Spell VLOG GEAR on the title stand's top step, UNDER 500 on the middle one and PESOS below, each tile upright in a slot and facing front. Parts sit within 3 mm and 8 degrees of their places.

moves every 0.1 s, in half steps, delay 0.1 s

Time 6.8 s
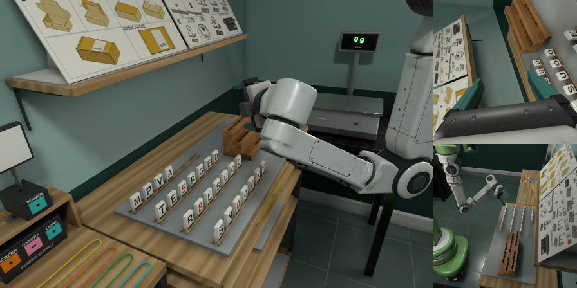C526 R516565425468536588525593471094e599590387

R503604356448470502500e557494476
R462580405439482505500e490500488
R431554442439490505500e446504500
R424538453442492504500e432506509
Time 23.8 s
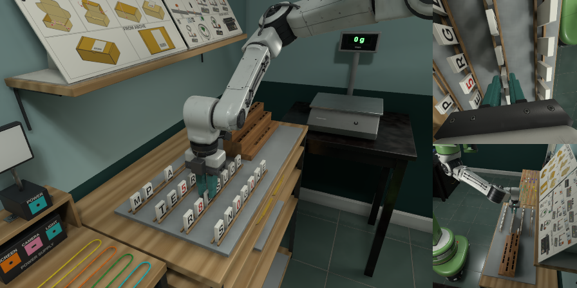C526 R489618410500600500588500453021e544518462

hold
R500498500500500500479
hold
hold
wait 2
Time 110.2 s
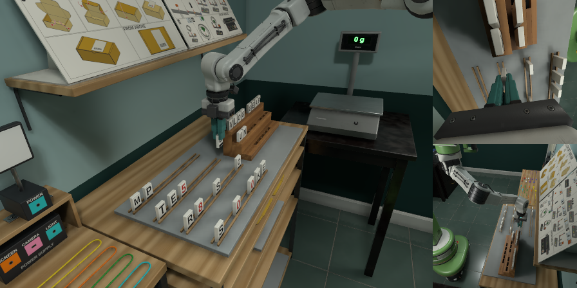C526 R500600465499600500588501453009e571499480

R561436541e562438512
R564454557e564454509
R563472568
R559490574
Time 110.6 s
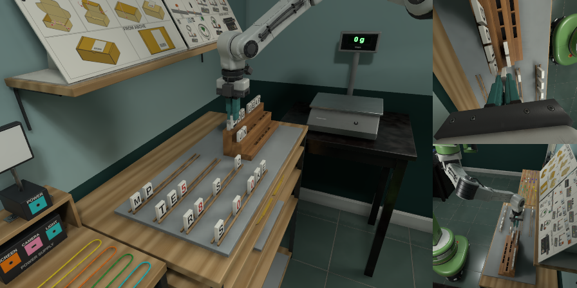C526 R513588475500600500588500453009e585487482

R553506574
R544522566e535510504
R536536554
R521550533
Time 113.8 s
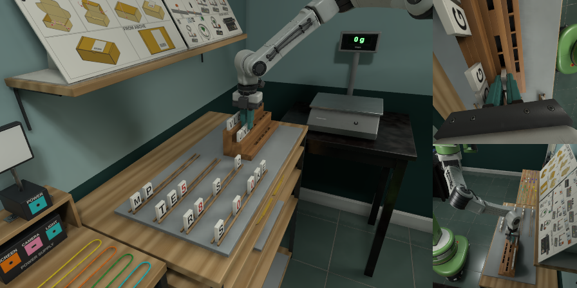C526 R524606492500600500588500453013e595498484

hold
hold
hold
R502474499
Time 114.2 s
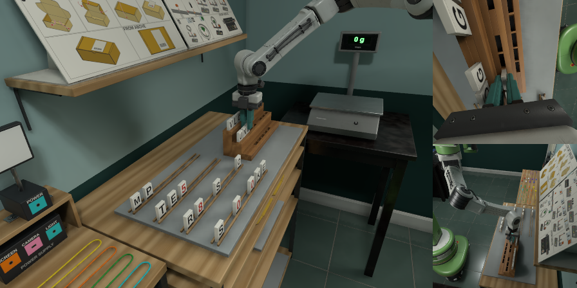C526 R524606492500600500588500453013e594498484

R499450496
R492444482
R486454462
R476468443e482472497
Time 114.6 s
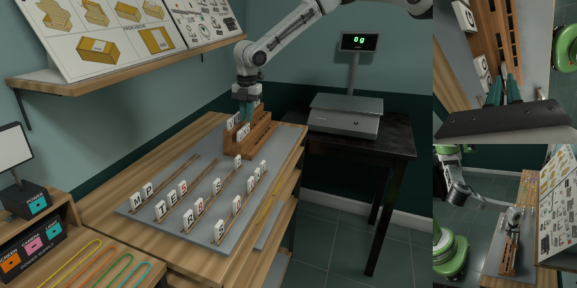C526 R523597489500600500588500453013e596493484

R463476430500500500508e465482496
R455488418e450496495
R450496413e446506494
R443506407e432518490
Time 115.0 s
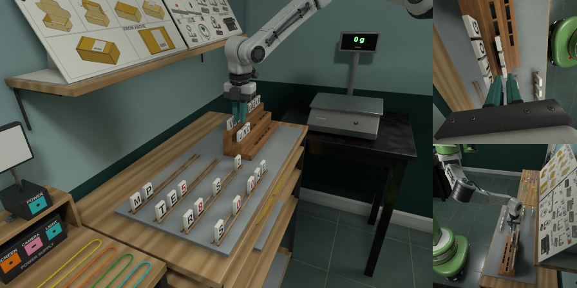C526 R515593474500600500588500453013e590489483

R438512404e424520486
R434516405
R434518410
R434522410
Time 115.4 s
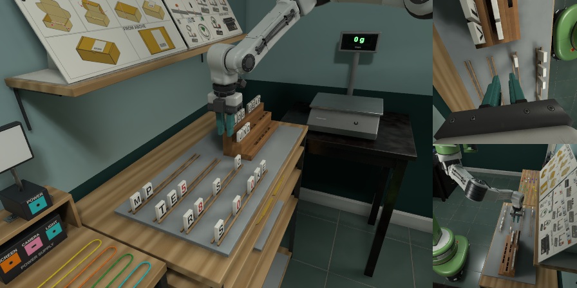C526 R502596454500600500588500453021e574493481

R432524412e411534463
R432528412
R431530413
R431530415
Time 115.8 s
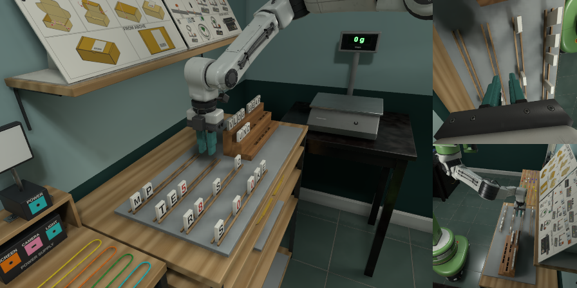C526 R488602436500600500588500453021e556501473

R430530417e418534438
R433530420
R437528428
R447526439
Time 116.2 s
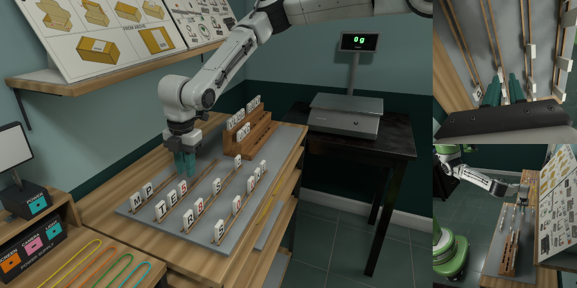C526 R473608418500600500588500453021e540509461

R457520449
R470512465
R483506480e481502479
R494502494
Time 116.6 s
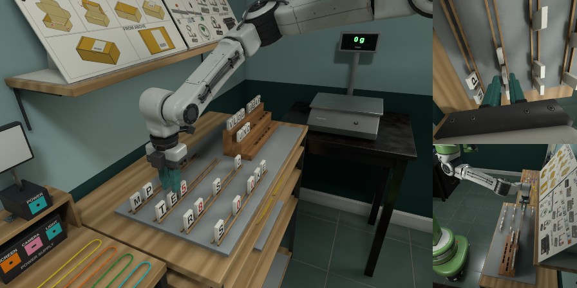C526 R465612409500600500588500453021e531515451

hold
hold
hold
hold
R500516500
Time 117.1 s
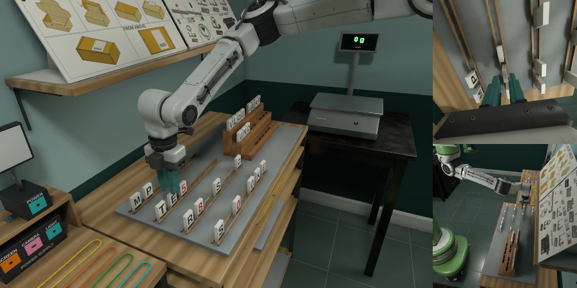C526 R465612409500600500588500453021e530514450

R500530500
R502532499
R500522500
R500510500
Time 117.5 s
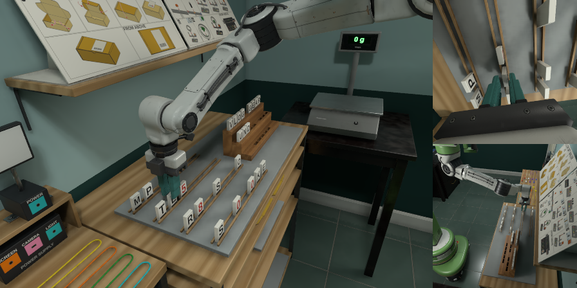C526 R465617409500600500588500453021e530518448

hold
hold
R500500500500500500479
hold
hold
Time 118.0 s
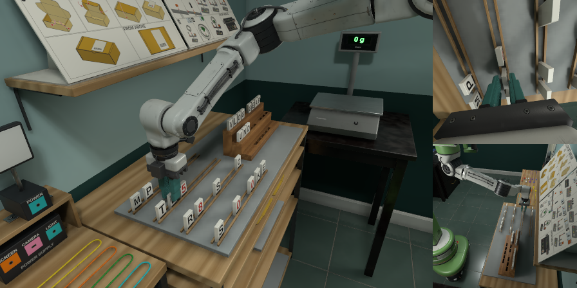C526 R465618409500600500588500453021e530519448

hold
hold
hold
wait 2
R500480500
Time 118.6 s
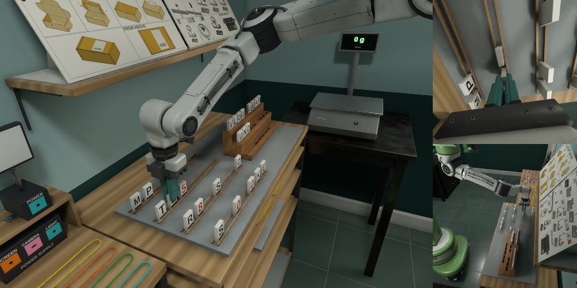C526 R465618409500600500588500453009e530519448

R503458501
R507442508e507458521
R513436515e510452526
R525434534e525448540
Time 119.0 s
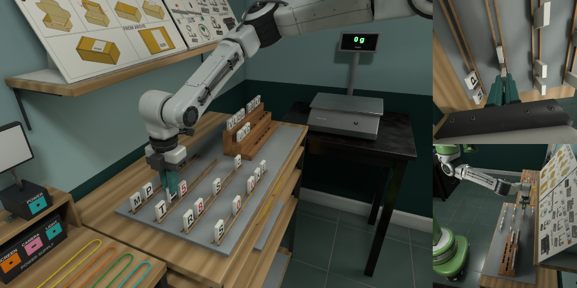C526 R465611409500600500588500453009e530514451

R537436551
R547440569
R554446579
R557452587
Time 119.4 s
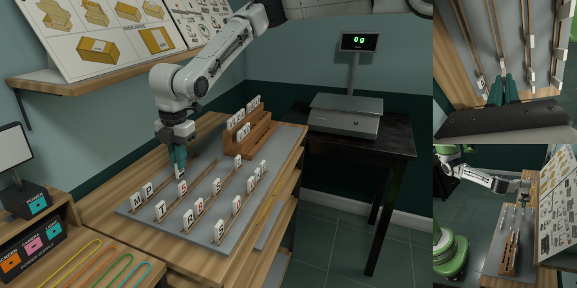C526 R472598419500600500588500453009e539503461

R559458588e576454554
R562464590e575454545
R562470591e580460542
R563476593e581472537
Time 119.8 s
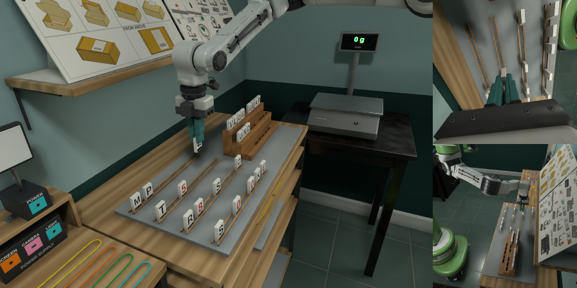C526 R485589438500600500588500453009e555494473

R563474593e579472532
R563480593e580478527
R565488593e581482523
R565490593e577484518
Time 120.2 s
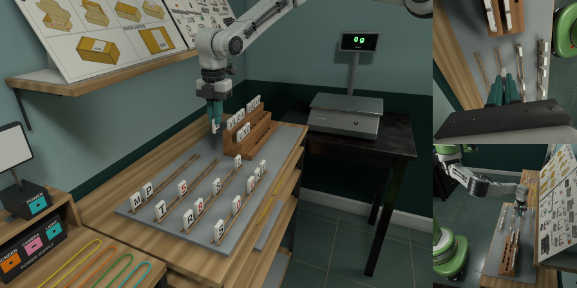C526 R498584457500600500588500453009e573489480

R566494595e576486514
R566504595e573494511
R566510595e561502508
R564518591e554508506
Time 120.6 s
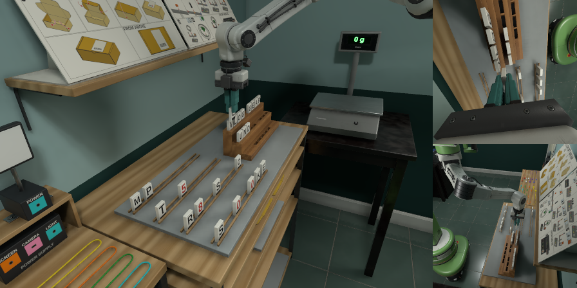C526 R512583477500600500588500453009e589486483

R561528588e552518505
R556540577e543526503
R546546561e526528502
R530552537
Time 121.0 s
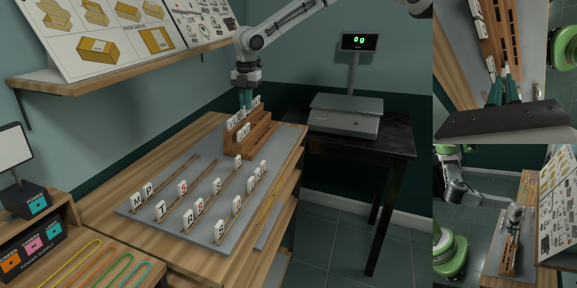C526 R525589495500600499588500453009e600489484

R515556514
R504546499
R498528494
R496512495
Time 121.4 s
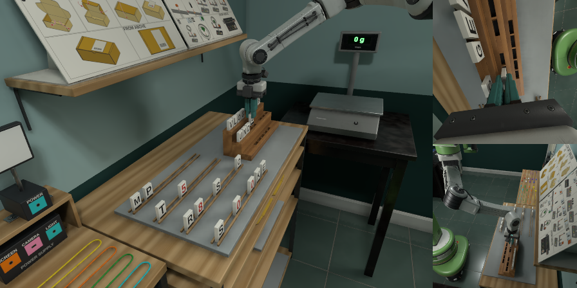C526 R529600500500600500588500453009e601497484

hold
hold
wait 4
R502502499
R502506499
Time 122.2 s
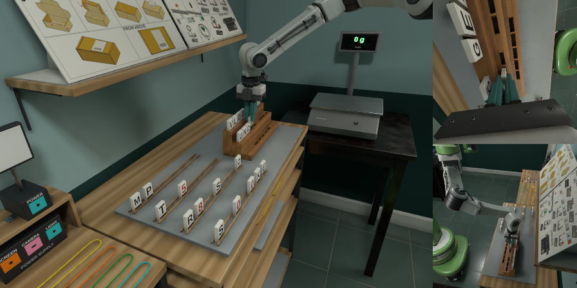C526 R528602499500600500588500453009e600498484

R499510498
R499510498
R500512500
R500512500
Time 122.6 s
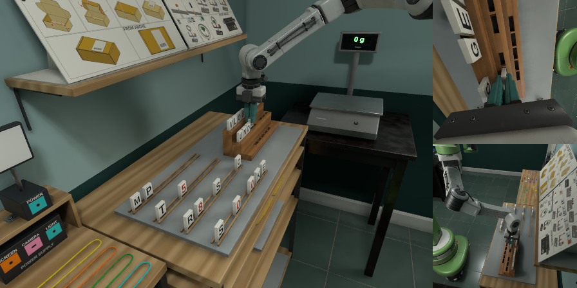C526 R528603499500600500588500453009e600499484

R500512500
R500508500
R500504500
hold
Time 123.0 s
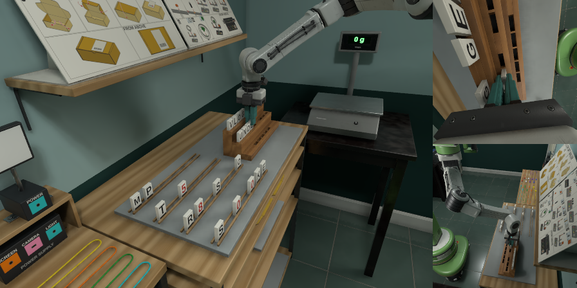C526 R529606499500600500588500453009e600501484

hold
R500502500500500500510
R500502500500500500504
hold
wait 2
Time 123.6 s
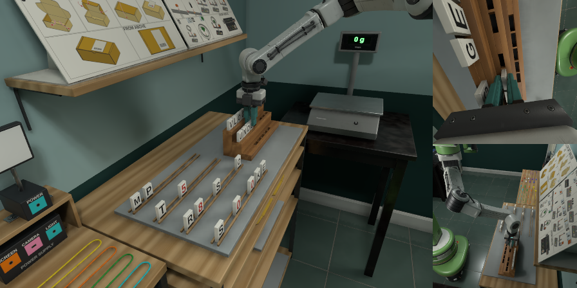C526 R528606499500600500588500453013e600501484

hold
hold
hold
hold
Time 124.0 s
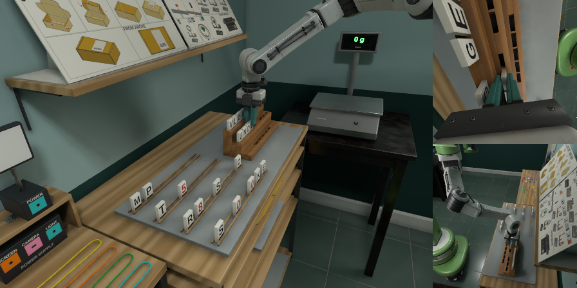C526 R528606499500600500588500453013e600502484

R500474500
R499448496e509458501
R495442477
R486452448
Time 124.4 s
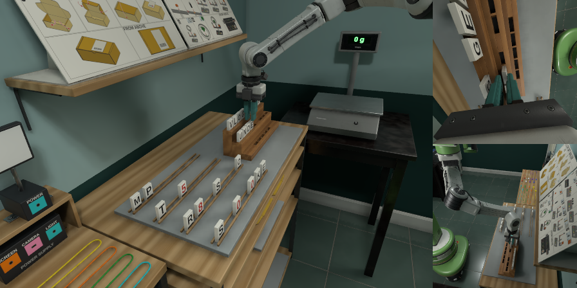C526 R528599499500600500588500453013e601498484

R475466426
R466474412500500500508e470484499
R460488401e460490498
R457496396e453502498
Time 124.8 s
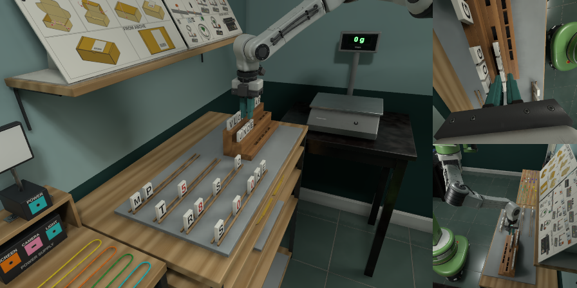C526 R522593483500600500588500453013e598492484

R454504395e442514495
R452508395e435516493
R454516395
R453516397
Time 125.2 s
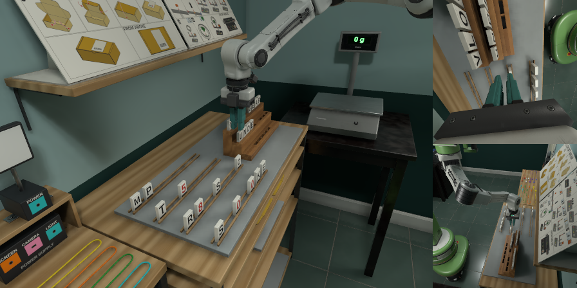C526 R513594461500600500588500453013e587494483

R453520397
R451520398e419536475
R451522398e417536470
R451524398e418534465
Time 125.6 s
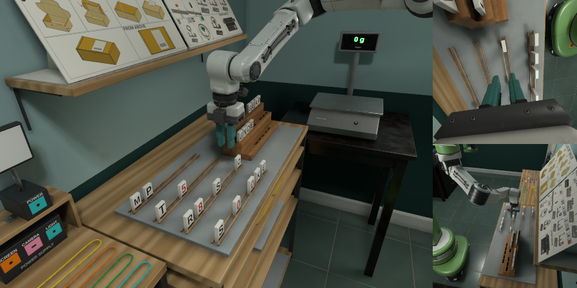C526 R503598439500600500588500453021e571501480

R452524400
R454526399
R452524400
R451526398e420534439
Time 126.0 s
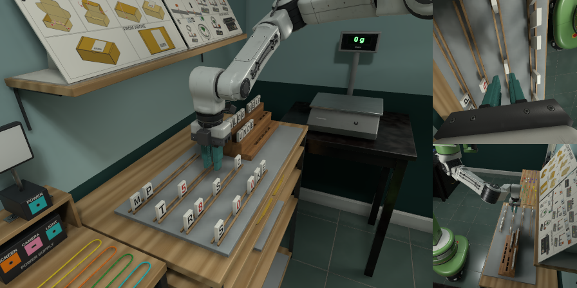C526 R492604418500600500588500453021e554509471

R452528400
R454526401
R460524412
R464520427e452522442
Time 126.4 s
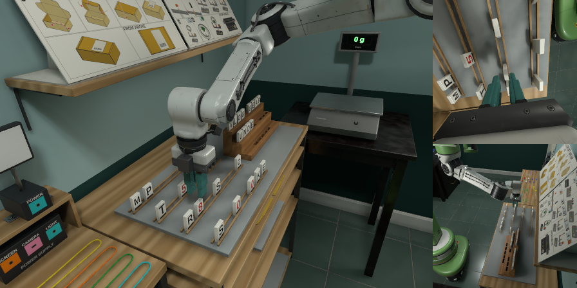C526 R482609397500600500588500453021e537517457

R476514451
R487506473
R494502489
hold
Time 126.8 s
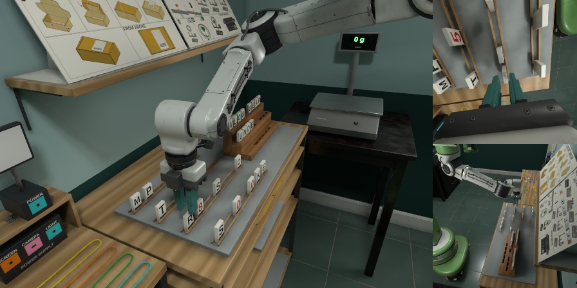C526 R478612388500600500588500453021e530520448

hold
hold
hold
R500516500
R500530500
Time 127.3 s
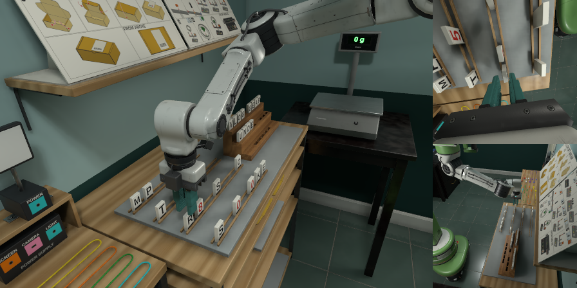C526 R478612388500600500588500453021e530521448

R500532500
R500520500
R502512499
hold
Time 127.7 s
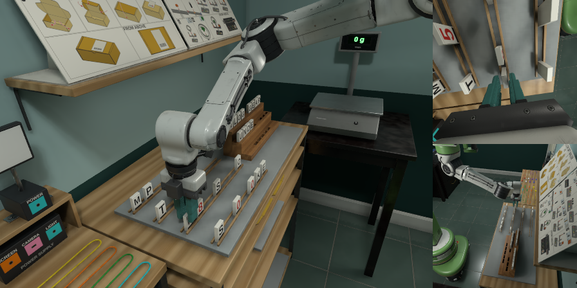C526 R478618387500600500588500453021e530524446

hold
R500498500500500500479
hold
hold
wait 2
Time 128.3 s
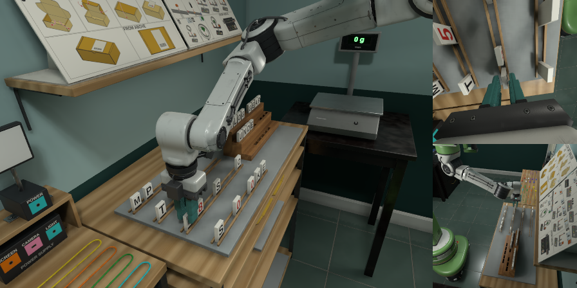C526 R478618387500600500588500453019e530525446

hold
hold
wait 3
R501480502
R501458502e497470511
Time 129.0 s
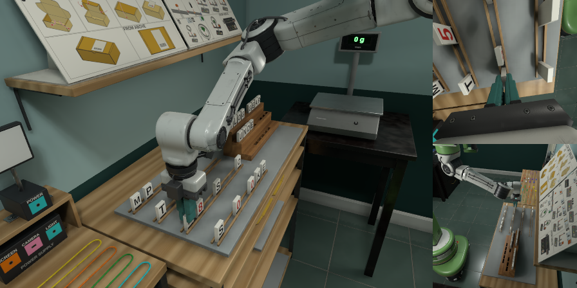C526 R478618387500600500588500453009e530525446

R502442508e499460517
R505436517e508458527
R515434535e521454540
R526438557
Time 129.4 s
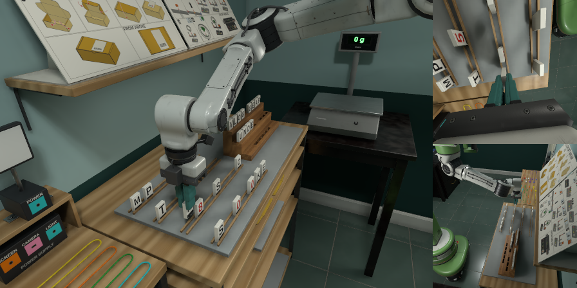C526 R478608389500600500588500453009e531518450

R536442575
R540448586
R545456595e570456564
R548464598e578456561
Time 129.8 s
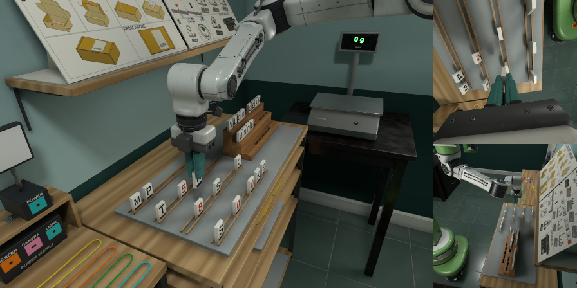C526 R485595404499600500588500453009e541508463

R548470600e580462554
R548474600e585468549
R548478600e587468544
R549482602e585468538
